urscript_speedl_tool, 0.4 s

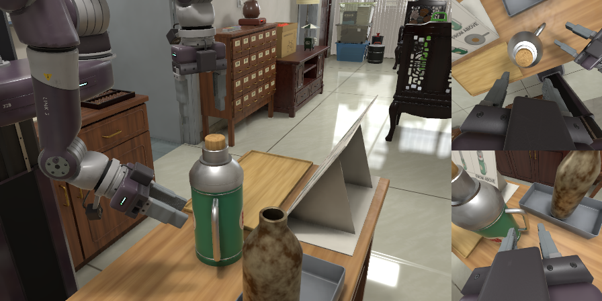R -99 381 587, 81 58 11, 13 1 -99, 43. L -54 219 719, 1 100 -1, -89 1 -45, 67. Base. Camera 565, -1 40 91, 100 3 0

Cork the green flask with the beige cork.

speedl(in_tool([0.038, 0.001, -0.068, -0.03, 0.00, 0.01]), a=5) # right
rq_move(138) # right
speedl(in_tool([-0.110, 0.049, -0.073, 0.00, 0.00, 0.00]), a=5) # left
rq_move(72) # left
set_base([0.000, 0.000, 0.000])
